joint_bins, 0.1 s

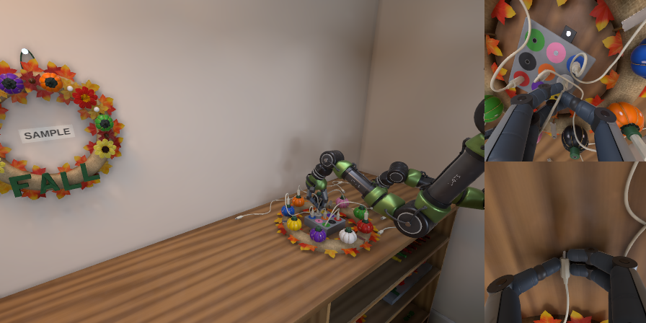R joints -27 3 103 -19 -68 -152, 513 -43 0, 5 1 -100, -100 0 -5, 8, tips 0 -14 129, 12 11 131, -12 12 131. L joints 4 17 100 -9 -84 -159, 594 264 79, -7 -10 -99, 90 42 -10, 0, tips 0 0 141, 12 -11 147, -12 0 144. Torso joints 612. Base. Camera -93 1071 630, 81 -49 -31, -53 -85 -3

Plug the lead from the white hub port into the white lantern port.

128 128 128 128 128 128 0 128 130 127 128 126 127 128 126 127 128 129 130 128 126 128 0 128 128 128 128 128 128 128 128 128 128 128 128 128
